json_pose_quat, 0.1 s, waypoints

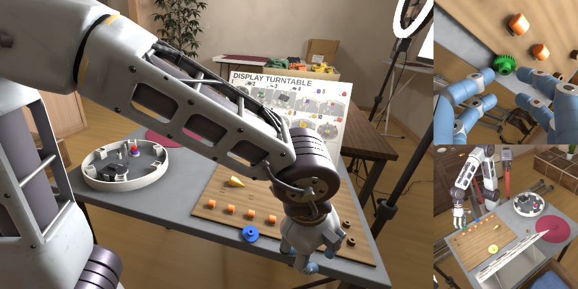R 588 -330 790, 36 -22 -91, 79 -44 42, 24, tips 18 -20 146, 18 20 147, -18 19 146, -18 -20 147. Base. Camera 246 -306 1168, 75 47 -48, 55 -83 5
{"arm": {"position": [0.588, -0.330, 0.790], "rotation": [0.189, 0.843, 0.494, 0.100], "gripper": 0.024, "thumb": [0.018, -0.020, 0.146], "index": [0.018, 0.020, 0.147], "middle": [-0.018, 0.019, 0.146], "ring": [-0.018, -0.020, 0.147]}, "base": [0.000, 0.000, 0.000]}

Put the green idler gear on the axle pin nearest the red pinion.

{"arm": {"position": [0.591, -0.329, 0.784], "rotation": [0.190, 0.842, 0.494, 0.100], "gripper": 0.023, "thumb": [0.018, -0.019, 0.146], "index": [0.018, 0.018, 0.147], "middle": [-0.018, 0.018, 0.147], "ring": [-0.018, -0.018, 0.147]}}
